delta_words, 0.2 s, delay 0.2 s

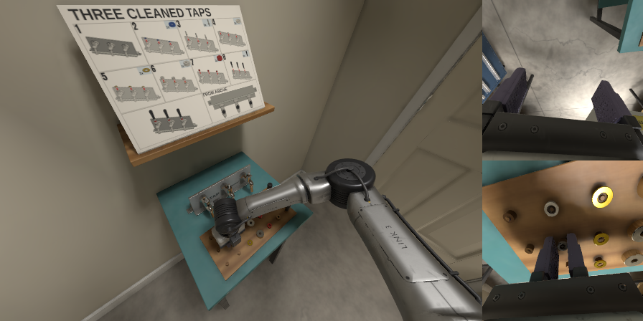R -40 594 216, 0 100 0, 80 0 60, 16. L -398 249 -10, 0 100 0, 95 0 32, 94. Base. Head -19 44. Camera 1424, 0 69 72, 100 0 0

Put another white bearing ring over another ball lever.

R up 1 close 6 B500500500
